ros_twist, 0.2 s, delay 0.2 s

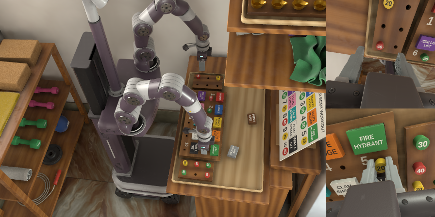R 398 -203 831, -1 0 -100, 0 -100 0, 20. L 340 266 918, -1 -1 -100, 0 -100 1, 60. Base. Camera 514 -1093 2443, -18 56 -81, 98 17 -10

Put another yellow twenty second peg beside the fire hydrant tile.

right_twist: {linear: {x: 0.000, y: -0.001, z: -0.003}, angular: {x: 0.00, y: 0.00, z: 0.00}}
right_gripper: {position: 0.000}
left_twist: {linear: {x: 0.000, y: 0.000, z: 0.000}, angular: {x: 0.00, y: 0.00, z: 0.00}}
left_gripper: {position: 0.060}
cmd_vel: {linear: {x: 0.000, y: 0.000}, angular: {z: 0.00}}
